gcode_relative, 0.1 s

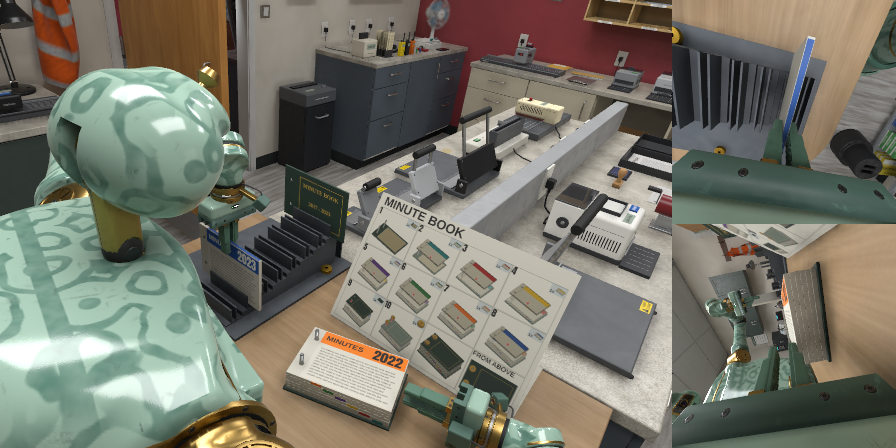R 448 -93 68, -38 92 -7, 6 -5 -100, 14. L 331 359 154, -1 0 -100, -98 -21 1, 7. Base. Camera -22 -406 715, 55 66 -51, 79 -60 8

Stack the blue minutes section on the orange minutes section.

T1 G91 G1 X-1.4 Y1.6 Z17.4 A2.4 B-3.7 C0.1 S14.3
T2 G91 G1 X1.3 Y-7.5 Z15.7 A-0.1 B0.2 C0.2 S0.0
